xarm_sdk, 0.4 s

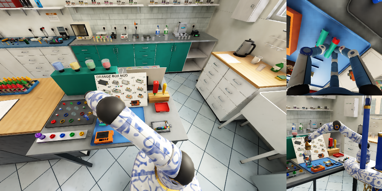R 434 420 39, 0 0 -100, 100 1 0, 9, tips 0 -24 146, 6 4 146, -5 4 146. Base. Camera 20 144 717, 68 -6 -73, -9 -100 0
arm.set_servo_cartesian([433.7, 420.4, 39.3, 179.9, -0.2, 90.5])
arm.set_gripper_position(55)
arm.move_thumb(0.0, -23.7, 146.4)
arm.move_index(6.0, 4.1, 145.8)
arm.move_middle(-5.3, 4.3, 146.2)
base.move(0.0, 0.0, 0.0)

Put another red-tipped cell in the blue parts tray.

arm.set_servo_cartesian([433.3, 420.0, 35.7, 179.7, -0.5, 90.5])
arm.set_gripper_position(0)
arm.move_thumb(0.0, -12.4, 141.9)
arm.move_index(-5.7, -3.5, 137.7)
arm.move_middle(7.5, -4.0, 137.5)
base.move(-0.1, 0.1, 0.0)
